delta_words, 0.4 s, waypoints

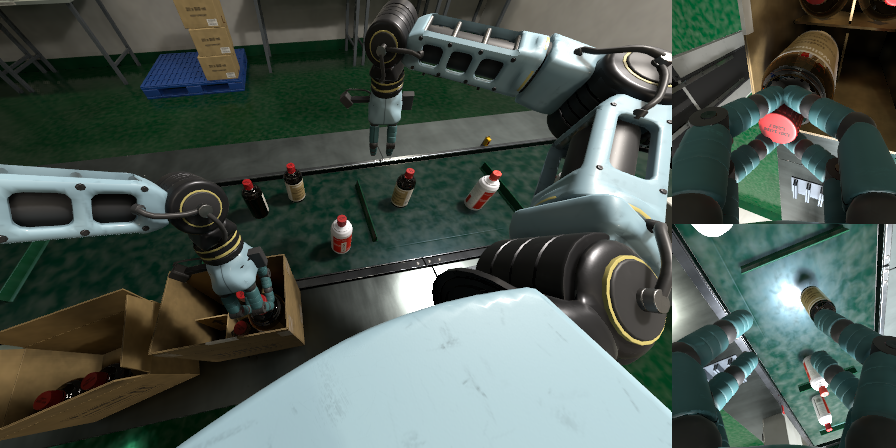R 112 342 473, 12 98 16, 13 -17 98, 44, tips 19 -30 131, 19 30 131, -19 30 131, -19 -30 131. L -140 421 109, 17 94 -30, -14 33 93, 0, tips 19 6 130, 19 -6 131, -19 -9 130, -19 5 131. Base. Head -30 56. Camera 1483, 0 83 56, 100 0 0

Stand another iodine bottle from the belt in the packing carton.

R right 0i500500500m500500500r500500500 L left 1 down 90 near 1 tipleft 1t499491496i500515492m500513493r500484491 B500500500 E500500
